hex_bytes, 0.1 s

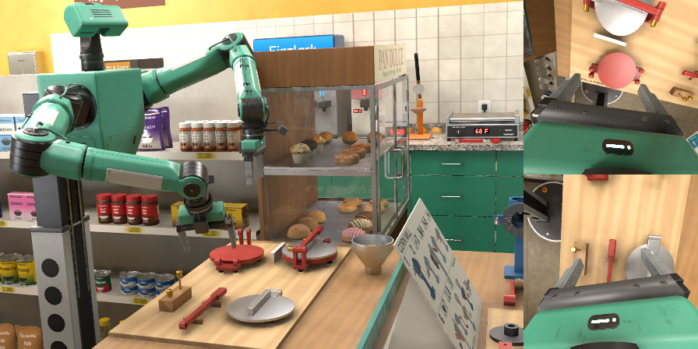R -156 478 1655, 11 90 43, 99 -8 -9, 110. L -38 379 2034, 0 100 0, -25 0 -97, 110. Camera 651, -1 18 98, 100 5 0

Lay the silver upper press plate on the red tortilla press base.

7ED8758027FC7E287A000800800800800800800000
